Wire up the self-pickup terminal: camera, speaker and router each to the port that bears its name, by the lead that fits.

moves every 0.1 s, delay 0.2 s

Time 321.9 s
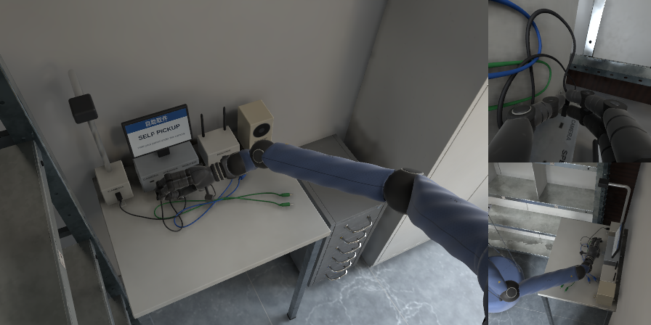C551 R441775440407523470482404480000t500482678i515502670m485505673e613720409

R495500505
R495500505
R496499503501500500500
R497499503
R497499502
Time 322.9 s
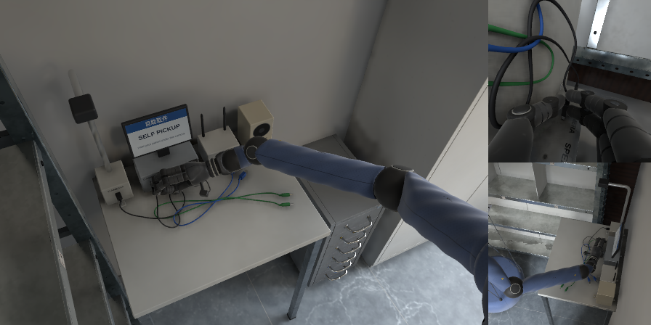C551 R437776444407524471483404478000t500482678i515502670m485505673e607718409

hold
R499498501
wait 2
R498498503
R497498505
R497498506t500509498m500493497
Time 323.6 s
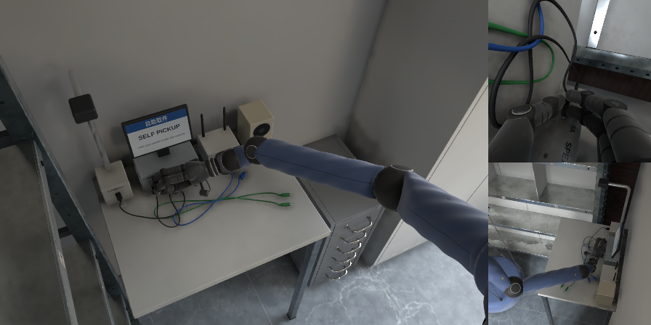C551 R437776445407524471482404478000t500482678i515502670m485505673e606718410

R496498508t500514496i500486493m500488495
R496499509t500520493i500483490m500484492
R496498508t500527489i500483489m500483491
R497498509501501500500t500530485i500482488m500482490
R496499510t500532484i500482487
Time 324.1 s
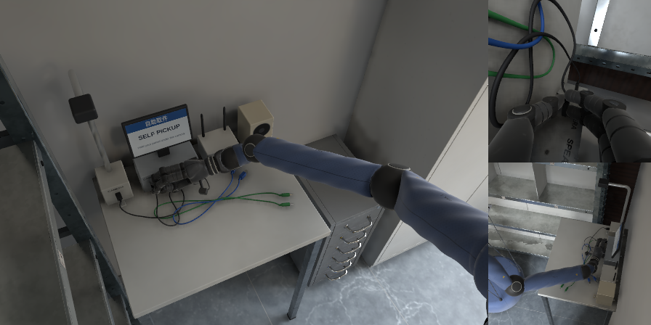C551 R436777446407524471482404478000t500481679i515501669m485505672e604717410

hold
R496498510
hold
hold
hold
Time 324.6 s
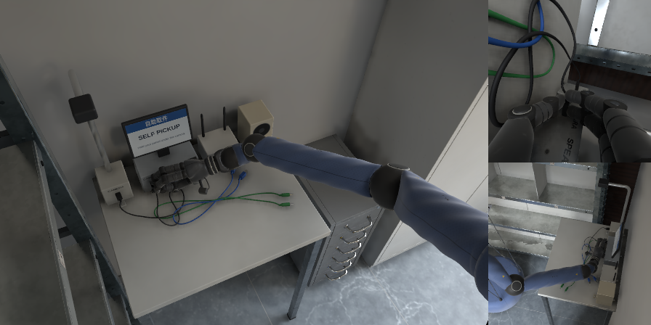C551 R436777446407524471482404478000t500482679i515501669m485506672e603717410

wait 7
R497499507
R498499503
R499499500t500512495i500490497m500489496
R500499498t500517493i500486496m500485495
R500499497t500522490m500485494
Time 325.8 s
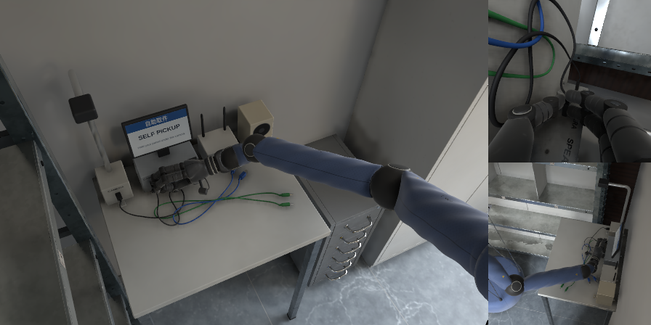C551 R436777446407524472482404478000t500482679i515501669m485506672e604717410

Rt500529486i500485494m500484493
Rt500531484i500483491m500482491
Rt500532484i500482488m500481490
Rt500493499i500494495m500494496
Rt500486498i500492493m500490495
Rt500490495i500489491m500487492
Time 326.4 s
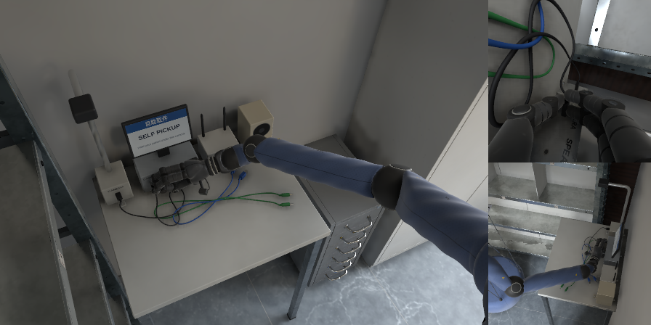C551 R436776446407524472482404477000t500480679i515500670m485504673e605717410

Rt500490495m500486492
Rt500487496i500497499
Rt500481499i500500502m500492497
Rt500476501i500502503m500497500
hold
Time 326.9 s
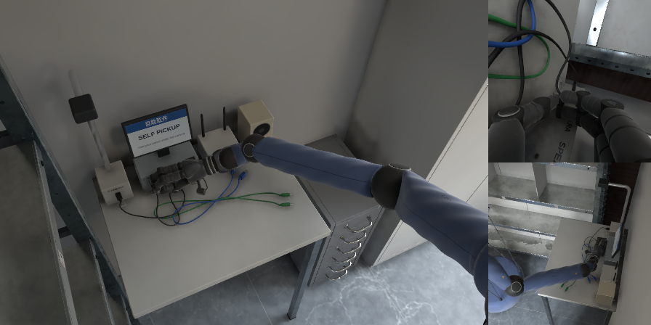C551 R435774445407525472482404477004t500468674i515493664m485495668e605717410

Rt500500504m500507503
Rt500507504m500512504
Rt500510504m500516505
Rm500513504
Rm500500501
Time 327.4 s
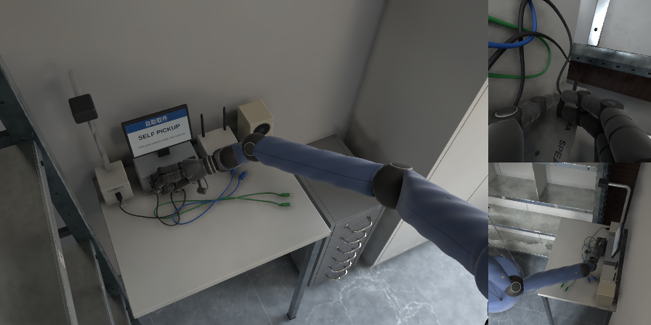C551 R436775446408526473480405476013t500465679i515498669m485503671e606717410

R501501498t500500501m500493498
R511497500m500490496
R521491502m500493497
R526478501
R526467495i500499499
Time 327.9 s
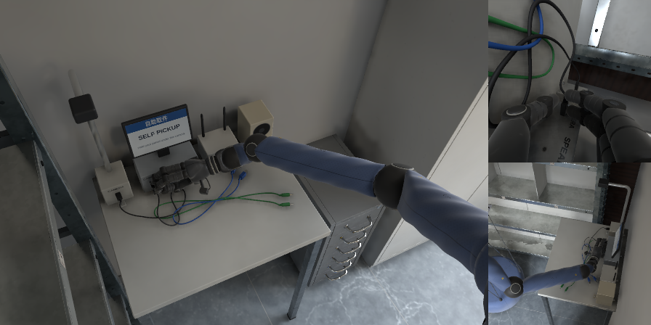C551 R441775447407525472481405477008t500469681i515497668m485502671e611717410

R527467484500500499500
R529474476501501495500
R531484485502505487500
R532494499503507480500
R530498509503508477500
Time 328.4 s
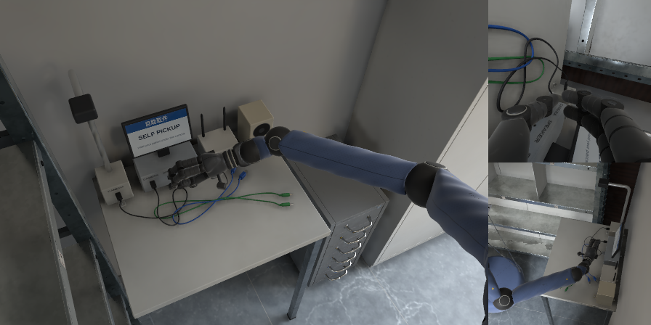C551 R455761441408531475475406477007t500469681i515496667m485500670e634715412

R529500511503508475500e506465520
R528499512502508475500e497464521
R529498513502508475500e489465520
R528499512501507474500e480465520
R529499513501507474500
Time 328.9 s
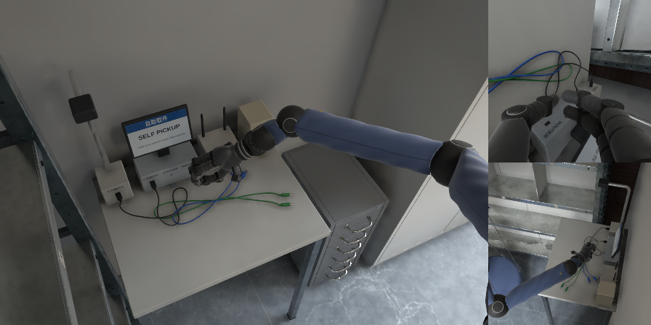C551 R473762446427568491434427480007t500469681i515496667m485500670e638698421

R528500513500507473500
R526500512499507474500
R524503511499506476500e459462515
R521507509499504479500e460456515
R514510507500503485500e470465510
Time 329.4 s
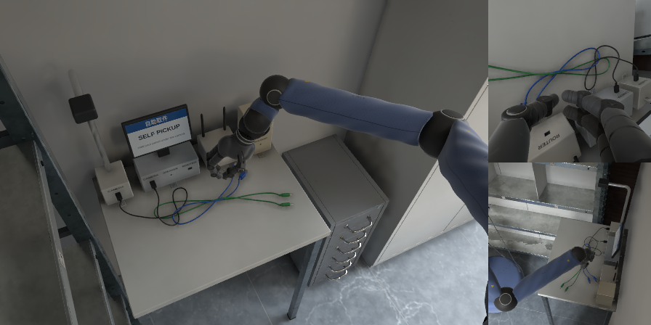C551 R489764454465593499407465491007t500469681i515496667m485500670e623680430

R508514503500502491500e478480505
R504510501e487491502
hold
hold
R499498498
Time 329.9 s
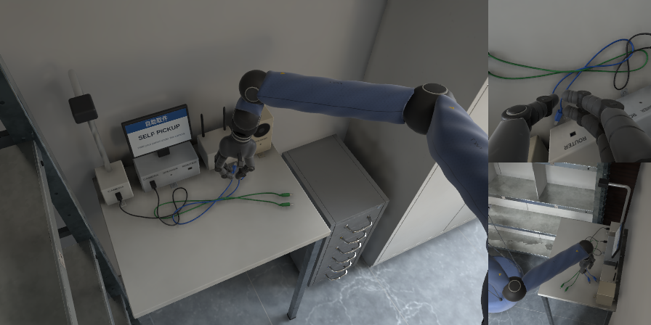C551 R496770457482598499402482495007t500469681i515496667m485500670e615669433

hold
hold
Rt500486496
Rt500483497
Rt500482497
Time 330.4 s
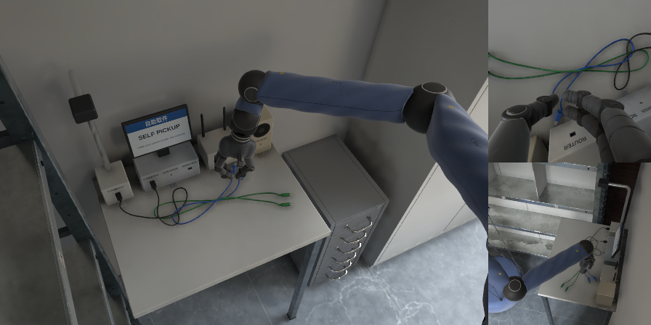C551 R495770457482598499402482495007t500469681i515496667m485500670e615669433

Rt500481497
Rt500486498
hold
hold
Rt500499500
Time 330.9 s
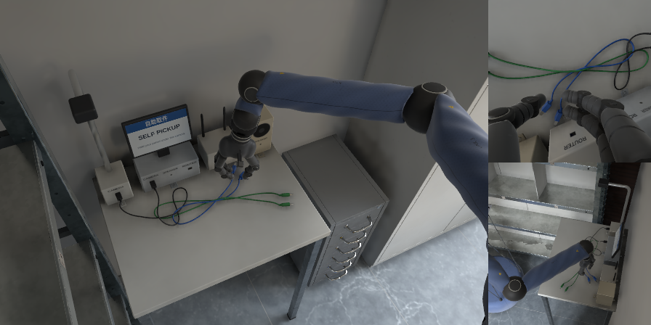C551 R496770457482598499402482495034t500442677i515496667m485500670e615669433

hold
hold
R493501504e488494501
R486503509e479488502
R483505511e476494500
R484507511e477501498
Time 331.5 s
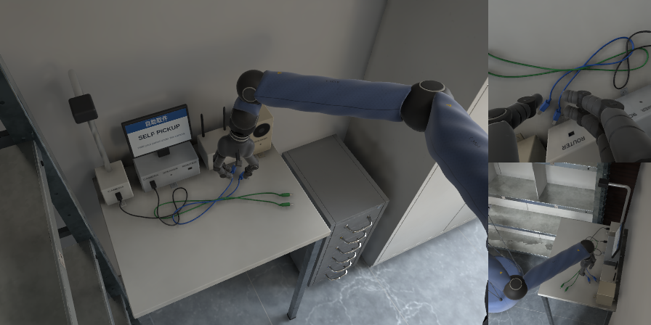C551 R493771459482598499402482494036t500440677i515496667m485500670e611666433

R486510510
R489513507
R493515504
R496514502
R498511500
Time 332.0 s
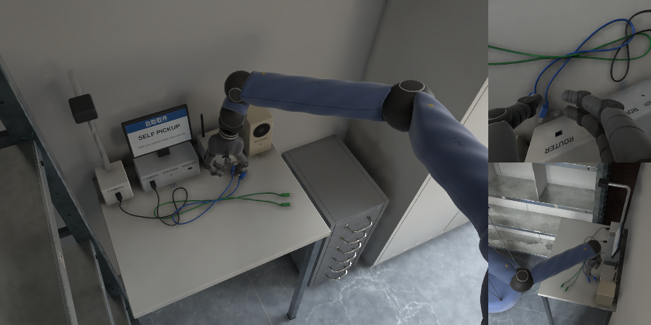C551 R486778465483598499402483495036t500440677i515496667m485500670e602669432

R500508499
R503504497
R506500495
R509498493
R512499491
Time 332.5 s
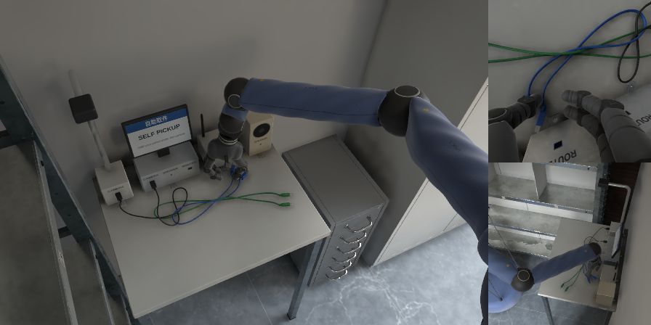C551 R487782464482598499402482495036t500440677i515496667m485500670e602671431

R514499490
R515498491
R514498490
R513499490
R513499491
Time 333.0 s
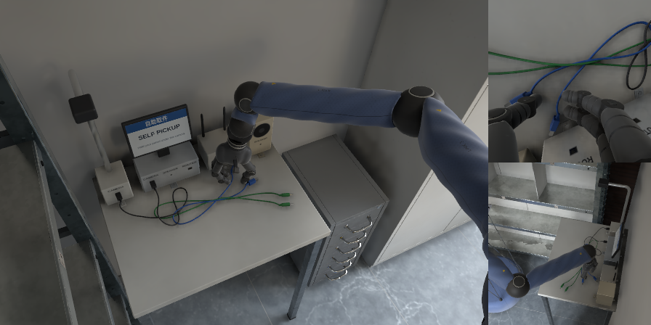C551 R494782460482598499402482495036t500440677i515496667m485500670e611672432

R513498491e511499501
R508495494
R502490497
R497484500
R495480502
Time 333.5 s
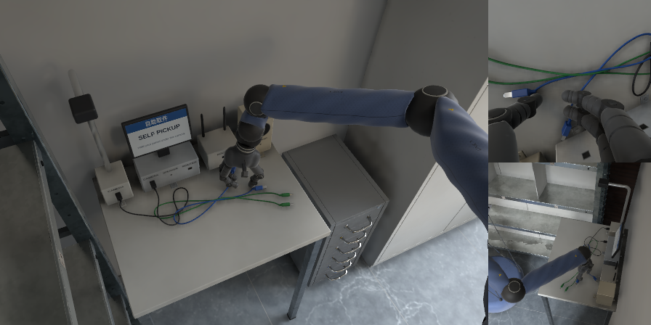C551 R499781457482598499402482495036t500440677i515496667m485500670e617671433

R494480502
R494483502
R496490500
hold
R499498499
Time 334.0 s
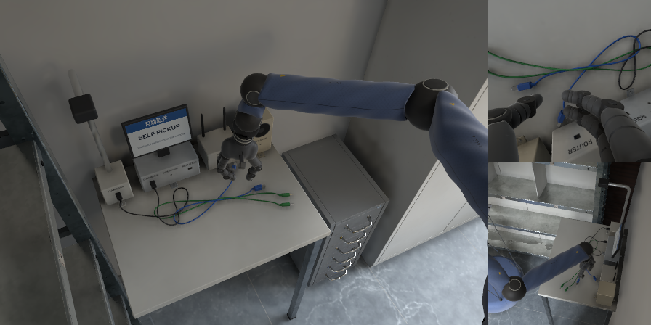C551 R497773458482598499402482495036t500440677i515496667m485500670e616667434

hold
R500498498500501499500
R501500498501505497500
R501501499503510494500e484496500
R502502499503514491500e475486501
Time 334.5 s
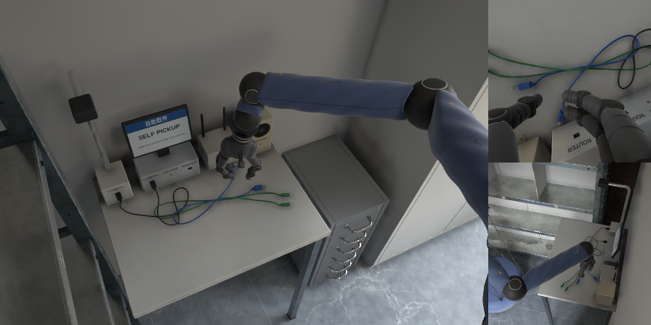C551 R497773458484599500401484498036t500440677i515496667m485500670e614667434

R503503498503517490500e466476502
R503504498503519488500e457473500
R504504500502521487500e452477496
R504503500501521487500e448480493
R504504500501521487500e445482490
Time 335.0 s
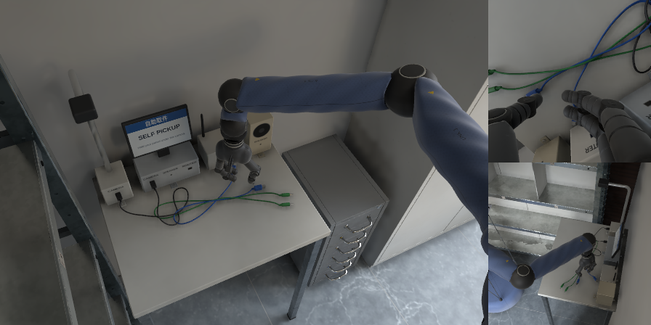C551 R499776459505600507405503530036t500440677i515496667m485500670e596655434

R504505500500521487500e444486486
R504503501498521487500e442492482
R504503501497521487500e442498477
R504504501497520488500e442507475
R504504500497518490500e448510474
